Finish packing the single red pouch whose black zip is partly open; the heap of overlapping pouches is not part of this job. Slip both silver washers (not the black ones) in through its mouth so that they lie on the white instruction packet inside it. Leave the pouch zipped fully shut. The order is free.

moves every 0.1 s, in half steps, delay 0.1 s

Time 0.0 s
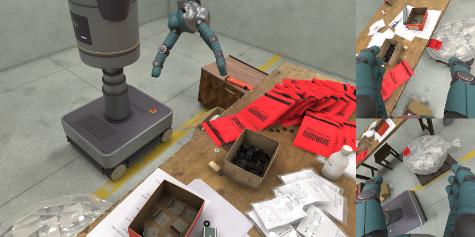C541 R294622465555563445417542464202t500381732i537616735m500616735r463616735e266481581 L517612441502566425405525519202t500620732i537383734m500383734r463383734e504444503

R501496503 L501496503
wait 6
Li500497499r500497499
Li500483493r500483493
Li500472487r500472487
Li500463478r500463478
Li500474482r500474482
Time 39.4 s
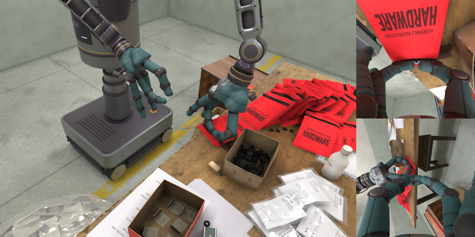C541 R497653457570547446463588528029t500470732i537664707m500528735r463664706e365526498 L545673424474596487540498408010t500522708i537368729m500484711r463363727e531494483

hold
hold
hold
hold
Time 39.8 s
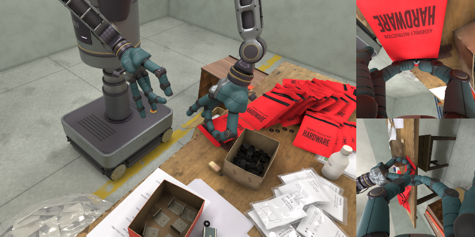C541 R497653457570547446463588528029t500470732i537664707m500528735r463664706e365526498 L545673424474596487540498408010t500522708i537368729m500484711r463363727e531494483

hold
hold
hold
hold
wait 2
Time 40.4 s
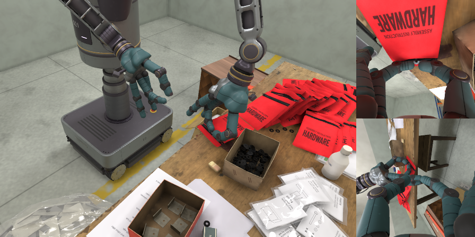C541 R497653457570547446463588528029t500470732i537664707m500528735r463664706e365526498 L545673424474596487540498408010t500522708i537368729m500484711r463363727e531494483

hold
hold
L499498502
hold
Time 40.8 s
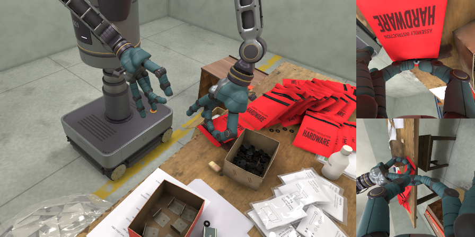C541 R497653457570547446463588528029t500470732i537664707m500528735r463664706e365526498 L545673424474596487540498408010t500522708i537368729m500484711r463363727e531494483

hold
hold
hold
Li500499500r500499499
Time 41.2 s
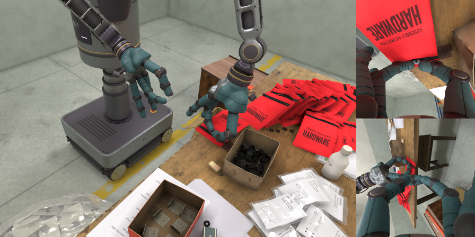C541 R497653457570547446463588528029t500470732i537664707m500528735r463664706e365526498 L545673424474596487540498408010t500522708i537368729m500484710r463363727e531494483

Lt500499499i500489494m500501499r500491494
Lt500501500i500479487m500496500r500483488
Lt500502500i500479486m500494500r500480486
Lt500503500i500480486m500493501r500482486
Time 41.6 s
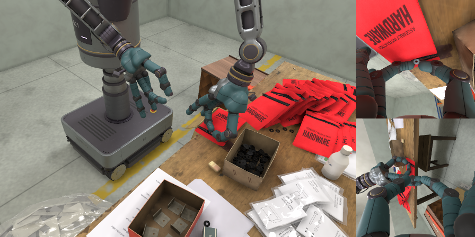C541 R497653457570547446463588528029t500470732i537664707m500528735r463664706e365526498 L545673424474596487540498408011t500522708i537358723m500484710r463354721e531494483

Li500486489m500495501r500489491
Lm500496501
Lr500497497
Li500495496
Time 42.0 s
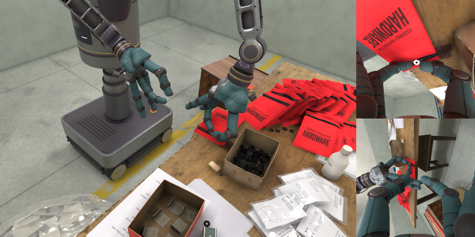C541 R497653457570547446463588528029t500470732i537664707m500528735r463664706e365526498 L545673424474596487540498408019t500525707i537339710m500478711r463337708e531494483

hold
Li500497497m500499500r500496496
Lm500501500
hold
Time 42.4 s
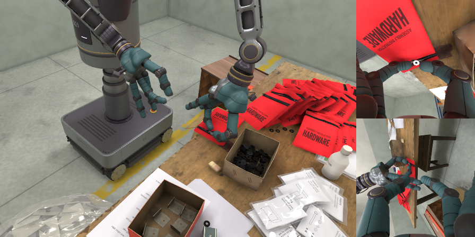C541 R497653457570547446463588528029t500470732i537664707m500528735r463664706e365526498 L545673424474596487540498408021t500525707i537336706m500477711r463339710e531494483

hold
L499496502t500500501
L499488502
L501478503t500499501
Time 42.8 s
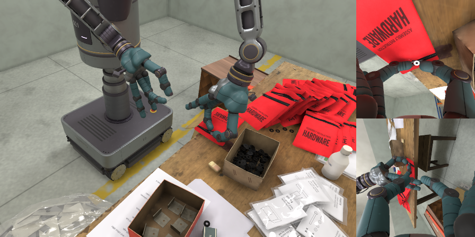C541 R497653457570547446463588528029t500470732i537664707m500528735r463664706e365526498 L545673424474596487540498408020t500525708i537336706m500478710r463339710e531494483

L504470505
L506468506
L503478504t500500499
hold
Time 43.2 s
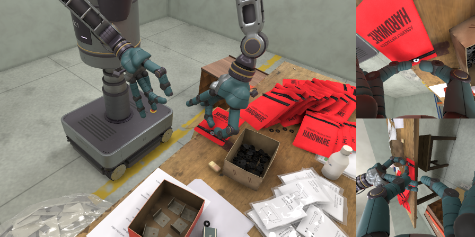C541 R497653457570547446463588528029t500470732i537664707m500528735r463664706e365526498 L546668424474596486540498408019t500525708i537336706m500477711r463339710e530490484

hold
hold
L501496503
hold
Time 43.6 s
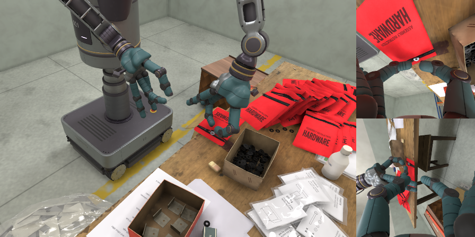C541 R497653457570547446463588528029t500470732i537664707m500528735r463664706e365526498 L546667424474596487540498408019t500525708i537336706m500477711r463339710e530490484

L501496503
hold
L501496503
hold
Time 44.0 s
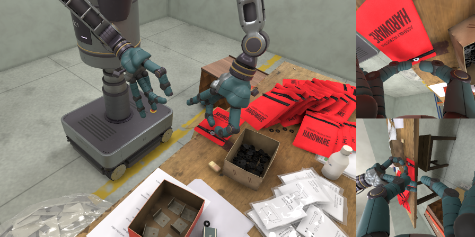C541 R497653457570547446463588528029t500470732i537664707m500528735r463664706e365526498 L546667424474596487540498408019t500525708i537336706m500477711r463339710e530490484

hold
hold
hold
hold
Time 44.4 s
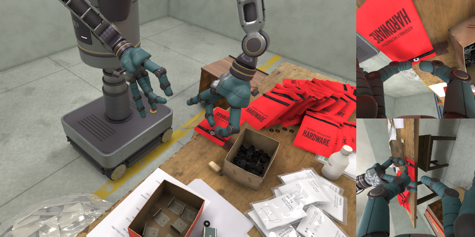C541 R497653457570547446463588528029t500470732i537664707m500528735r463664706e365526498 L546667424474596487540498408019t500525708i537336706m500477711r463339710e530490484

hold
hold
L498496504501508498500
L496496503502516496500e496510491
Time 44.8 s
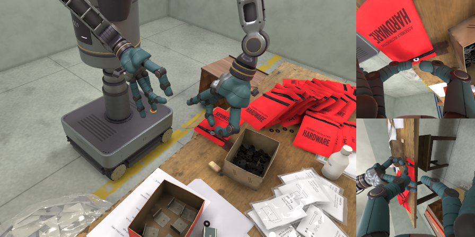C541 R497653457570547446463588528029t500470732i537664707m500528735r463664706e365526498 L546668424474596487539498408019t500525708i537336706m500477711r463339710e530490484

L492496502502524492500
L493496505503532490500
L491494504504534488500
L491496504504534488500
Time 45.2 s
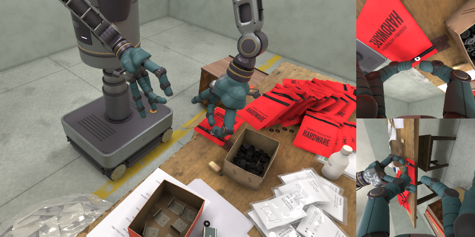C541 R497653457570547446463588528029t500470732i537664707m500528735r463664706e365526498 L545668425478597494519498402019t500525708i537336706m500477711r463339710e528490482

L488496505504536488500
L490496506504536488500
L490496506504534488500
L487498507506534489500
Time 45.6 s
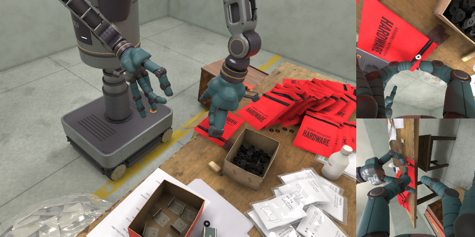C541 R497653457570547446463588528029t500470732i537664707m500528735r463664706e365526498 L543668426485599501491499400019t500525708i537336706m500477711r463339710e522487477

L489498508507534488500e472504471
L490496506505534487500
L490496506504534488500
L488496505504534488500
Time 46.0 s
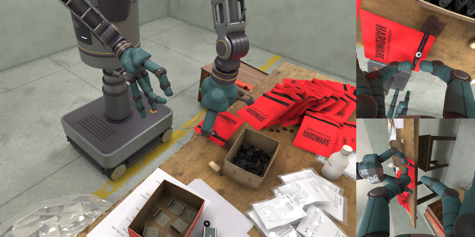C541 R497653457570547446463588528029t500470732i537664707m500528735r463664706e365526498 L541668427495600507465504406019t500525708i537336706m500477711r463339710e516486472

L490496506504534488500
L490496506504532488500
L493498505503524490500
L493498505503516495500
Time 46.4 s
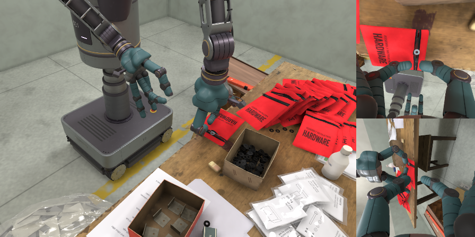C541 R497653457570547446463588528029t500470731i537664707m500528735r463664706e365526498 L539668428505599509443510419019t500525708i537336706m500477711r463339710e508483468

hold
hold
L501496503
hold
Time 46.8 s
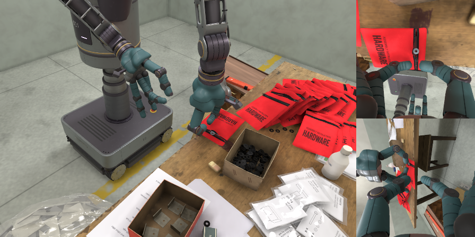C541 R497653457570547446463588528029t500470731i537664707m500528735r463664706e365526498 L539668428507599510439512422019t500525708i537336706m500477711r463339710e506483466

L499498502
L499512502501500498500
L499526502
L499526502
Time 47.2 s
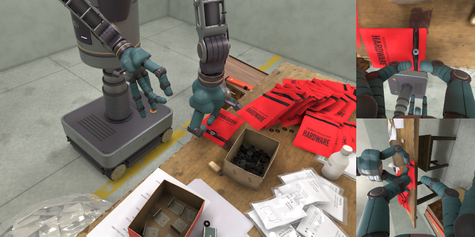C541 R496653457570547446463588528029t500470732i537664707m500528735r463664706e365526498 L539670428507599510439513422019t500525708i537336706m500477711r463339710e505484465

L500516500
L499504502
L498498504
hold
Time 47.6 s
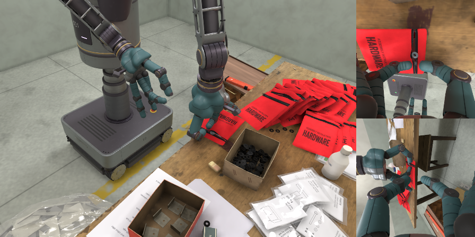C541 R497653457570547446463588528029t500470732i537664707m500528735r463664706e365526498 L539674428507599510439513422019t500525708i537336706m500478710r463339710e505488463

hold
hold
hold
Lt500496500m500504500r500497497
